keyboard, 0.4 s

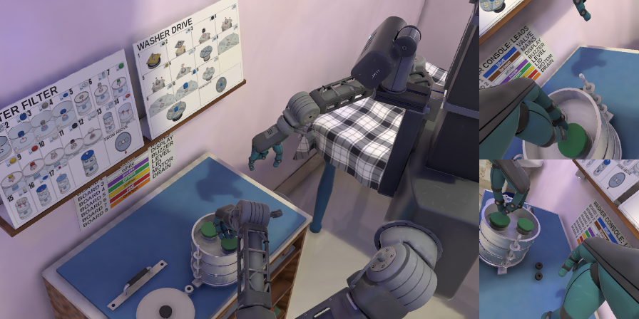R 150 1144 1197, 0 100 0, -96 0 -26, 40, tips 15 9 124, 15 84 126, 6 43 74, -10 40 66. L 56 1203 972, 0 100 0, 51 0 -86, 0, tips 15 -44 124, 21 -54 126, 4 -50 125, -13 -51 122. Base. Camera 1390, 5 68 73, 100 -7 0

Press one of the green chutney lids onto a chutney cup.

R> x1 L> f30
